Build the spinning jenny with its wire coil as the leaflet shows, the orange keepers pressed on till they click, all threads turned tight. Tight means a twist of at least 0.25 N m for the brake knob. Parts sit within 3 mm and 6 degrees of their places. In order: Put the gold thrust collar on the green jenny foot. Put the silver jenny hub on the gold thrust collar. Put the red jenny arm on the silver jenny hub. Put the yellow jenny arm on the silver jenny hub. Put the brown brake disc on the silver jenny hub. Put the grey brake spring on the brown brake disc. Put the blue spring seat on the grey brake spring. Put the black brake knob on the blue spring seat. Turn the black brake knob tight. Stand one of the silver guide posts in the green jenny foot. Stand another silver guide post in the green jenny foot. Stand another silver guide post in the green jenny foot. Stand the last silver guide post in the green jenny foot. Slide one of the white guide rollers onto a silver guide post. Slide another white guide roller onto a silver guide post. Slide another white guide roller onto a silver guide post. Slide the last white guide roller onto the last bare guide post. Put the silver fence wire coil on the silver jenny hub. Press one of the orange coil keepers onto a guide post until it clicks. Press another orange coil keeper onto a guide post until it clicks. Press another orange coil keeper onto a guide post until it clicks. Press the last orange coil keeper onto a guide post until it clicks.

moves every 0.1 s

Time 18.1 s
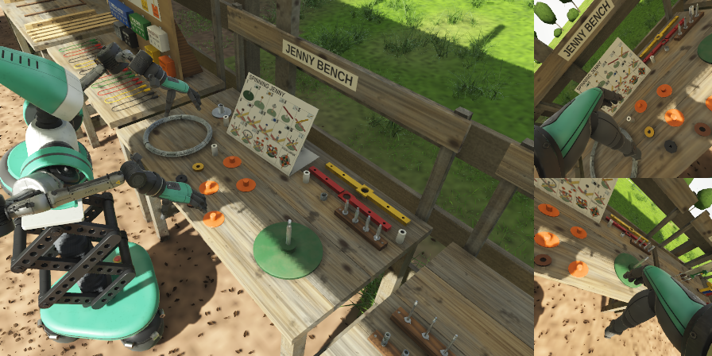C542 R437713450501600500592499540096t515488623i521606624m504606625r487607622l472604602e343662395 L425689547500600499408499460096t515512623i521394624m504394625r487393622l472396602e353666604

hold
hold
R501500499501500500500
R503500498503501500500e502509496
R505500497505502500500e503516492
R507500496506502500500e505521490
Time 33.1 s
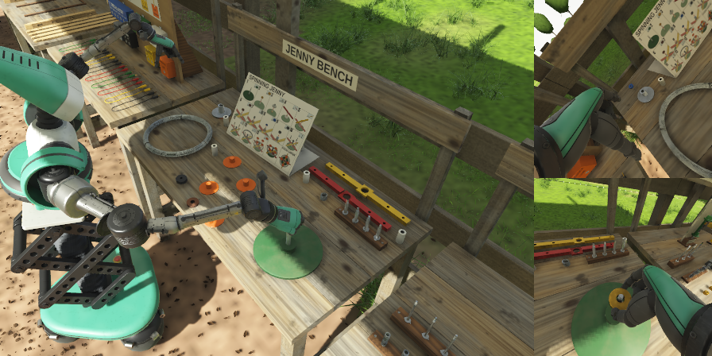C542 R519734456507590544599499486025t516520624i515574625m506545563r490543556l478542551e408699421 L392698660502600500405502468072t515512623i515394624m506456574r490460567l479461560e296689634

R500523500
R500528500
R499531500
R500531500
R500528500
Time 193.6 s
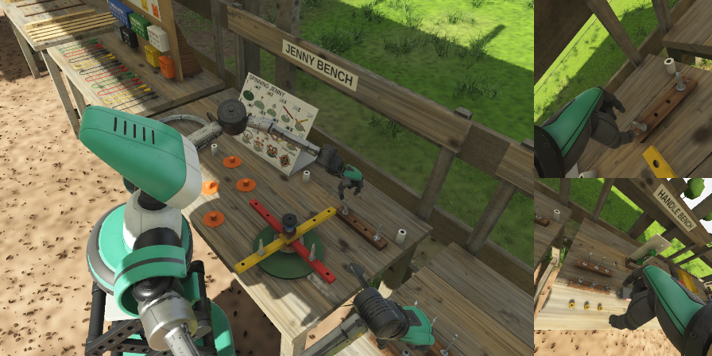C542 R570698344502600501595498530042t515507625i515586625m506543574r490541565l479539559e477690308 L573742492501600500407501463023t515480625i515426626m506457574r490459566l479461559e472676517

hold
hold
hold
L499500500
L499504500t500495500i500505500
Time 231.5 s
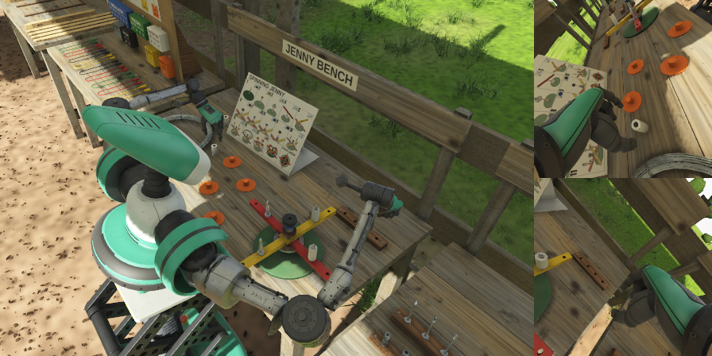C542 R580706433502600502562497579027t515518625i515575625m506544574r490540566l478539560e521691349 L443746586501600499419501559045t514495624i515413626m507457574r490460566l479461559e367691545

R536478461499514500500 L497529498500506500500
R530481468500512500500 L499517500500502500500
R523485476500509500500 L499506500
R512492486499505500500
hold
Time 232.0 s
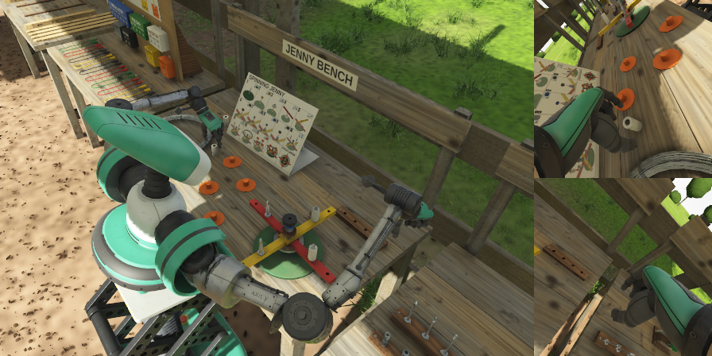C542 R591699420501600501573498568027t515518625i515575625m506544574r490540566l478539560e521689350 L443753585501600499421501562045t514495624i515413626m507457574r490460566l479461559e368692546

L500499500
hold
hold
L502509501t500493500i500504500
L503518502t500487500i500510500
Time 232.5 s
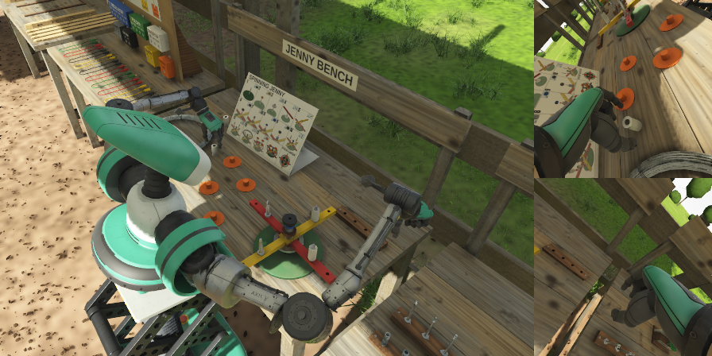C542 R591699420501600501573498568027t515518625i515575625m506544574r490540566l478539560e521689350 L443755586501600499421501561040t514491624i515415626m507457574r490460566l479461559e368693546

L503520502t500487500i500511500
L501514501t501489500i500511500
L500507500t501491500i500512500
L500502500500500499500t500492500i500513500
L500500500t500491500i501513500
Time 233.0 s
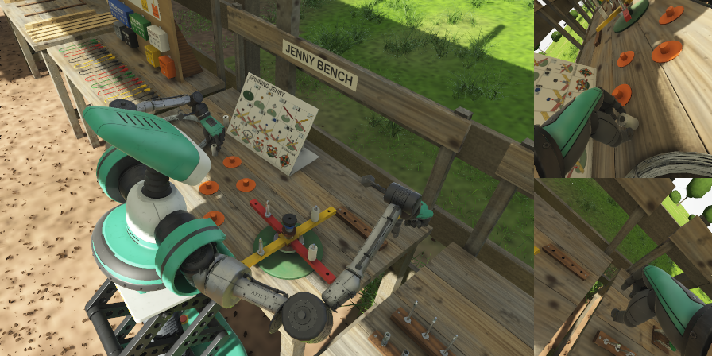C542 R591699420501600501573498568027t515518625i515575625m506544574r490540566l478539560e521689350 L444760586501600499421502561014t515475624i515434626m507457574r490460566l479461559e370694547

Lt500490500i501507500
Lt501499500i501504499
Lt501495498i501509497m500500499r500500499l500500499
Lt501490496i502515495m500500497r500500497l500500497
Lt501486496i502514495
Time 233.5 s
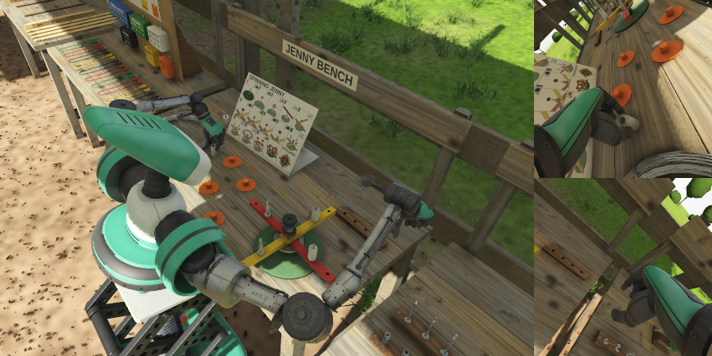C542 R591699420501600501573498568027t515518625i515575625m506544574r490540566l478539560e521689350 L444760586501600499421502561010t515473624i515439625m507457573r490460565l479461558e370694547

L500498500t501484496i502514496m500500497r500500497l501500497
L500495499m500500497r500500497l501499498
L502485494500501500500t501485496m500500497l501499498
L505477486i503515495m500500497r500500497l500500498
L511475470500503500500
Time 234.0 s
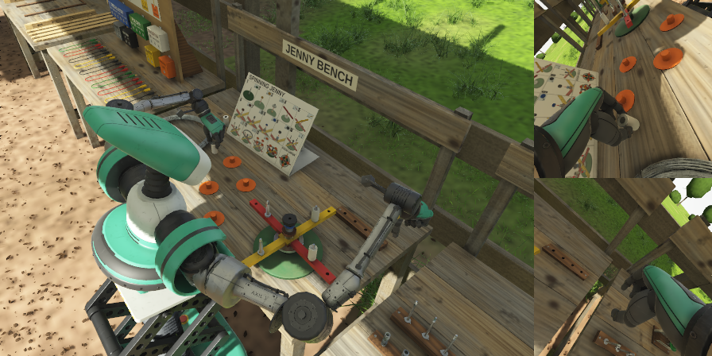C542 R591699421501600501573498568027t515518625i515575625m506544574r490540566l478539560e521689350 L445754583502600499422502562010t515472624i516439626m507456568r490460560l479460554e368693546

L515480454500505500500m500500497r500499497l500500498
L518483446500506500500
L519485444500505500500m500500497l500499498
L520484445499505500500r499499498
L519485445499506500500
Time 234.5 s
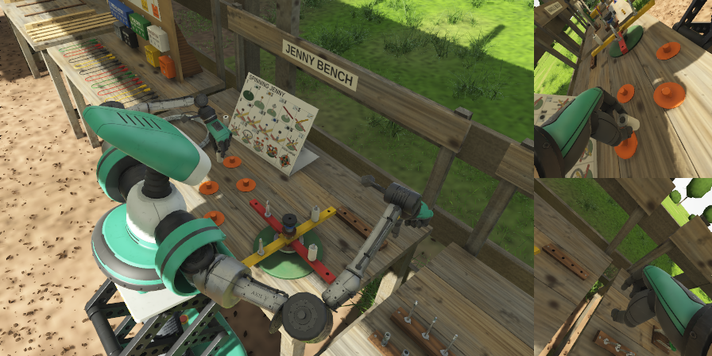C542 R591699420501600501573498568027t515518625i515575625m506544574r490540566l478539560e521689350 L454746558501600499427501569010t515472624i516439626m507456564r490459557l479459552e362694544

L520485445499506500500m500499499r499499499l500499499
L519485445500506500500e507493503
L519485445500505499500e510490504
L519484445499505499500e514489505
L519485445499505500500e519489507
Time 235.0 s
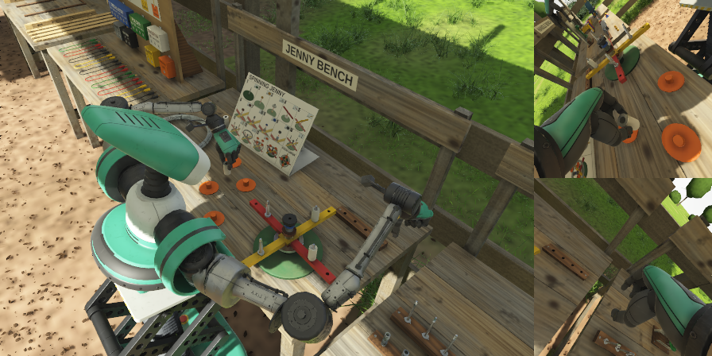C542 R591699420501600501573498568027t515518625i515575625m506544574r490540566l478539560e521689349 L464738528501600499435501576010t515472624i516439626m507455563r490458556l478458551e366690545

L519485445499506500500e523486505
L520485445500506499500e527484506
L519485445499506499500e529482505
L519484445499505499500e534480503
L519484445499505500500t502486496r500499500e539478501
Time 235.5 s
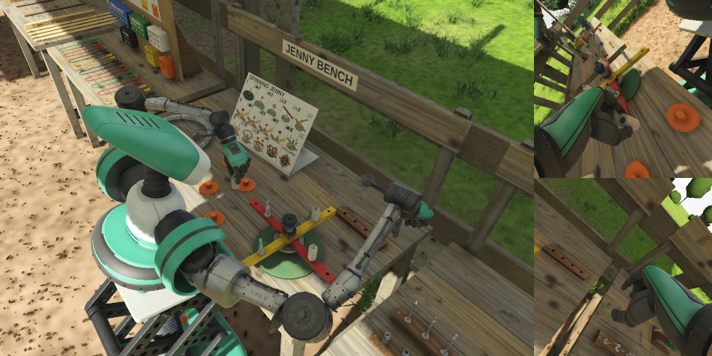C542 R591699420501600501573498568027t515518625i515575625m506544574r490540566l478539560e521689350 L474730500501600499443502582010t515472624i516439626m507455563r490458556l478458551e381681548

L519485445500505500500e543478498
L520484445500506499500e544477495
L520485445499506499500e545476491
L520484445499505499500
L519484445499505500500
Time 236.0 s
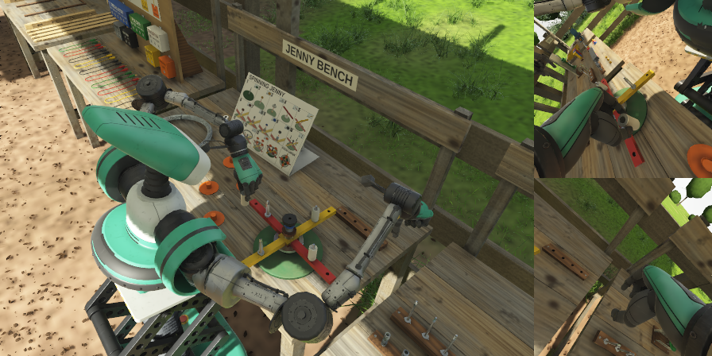C542 R591699420501600501573498568027t515518625i515575625m506544574r490540566l478539560e521689350 L484723472500600499451501587010t516472624i516439626m507455563r490457556l478458551e404669545

L519484445500505500500e547480479
L520485445500505499500e546480474
L520485445499505499500e544483471
L520486445499506499500e542486468
L519489449499505499500e539489467
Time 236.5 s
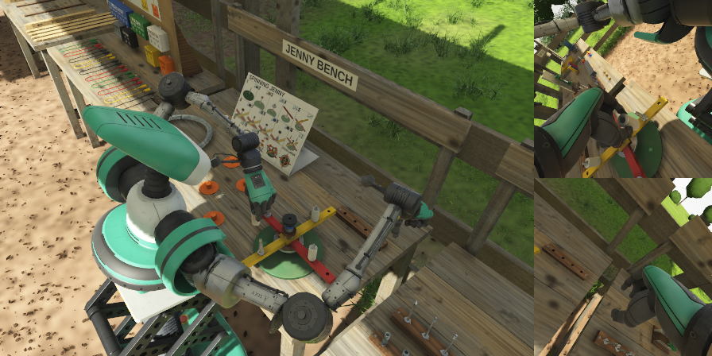C542 R591699420501600501573498568027t515518625i515575625m506544574r490540566l478539560e521689350 L493716444500600499460501592010t516472624i516439626m507455563r490457556l478458551e427660531

L513504464500504499500
R500499500 L506516482
L502517495
Lt503486496
hold
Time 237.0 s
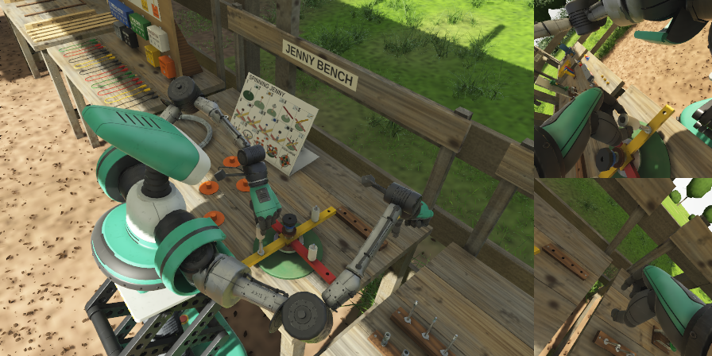C542 R591699421501600501573498568027t515518625i515575625m506544574r490540566l478539560e521689350 L496720437500600499463502593010t517472624i516439626m507455563r490457556l478458551e436660524

hold
hold
L499505501499500499500
L499510502499500498500
L499513501
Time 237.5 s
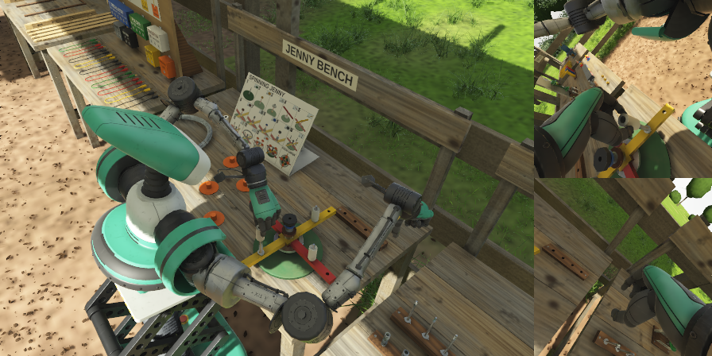C542 R591699420501600501573498568027t515518625i515575625m506544574r490540566l478539560e521689350 L496723437502600498463503593010t517472624i516439626m507455563r490457556l478458551e436661525

L499512500
L499512500e501500499
L500512500
L500515500t500486496
L499520500
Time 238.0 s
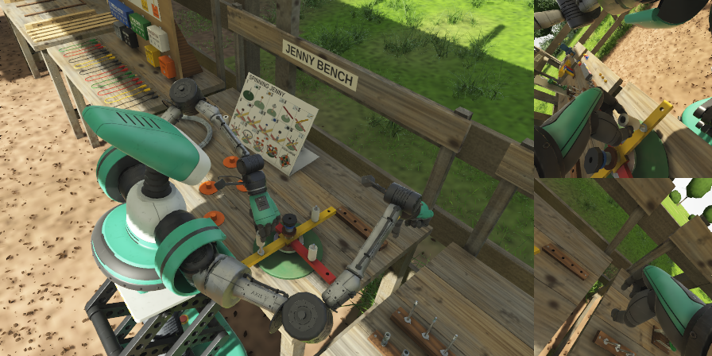C542 R591699420501600501573498568027t515518625i515575625m506544574r490540566l478539560e521689350 L496730437502600498463503593010t517472624i516439626m507455563r490457556l478458551e437662525

L499524500
L499524500
L500519499e505504498
L500512500e503500497
L500505500
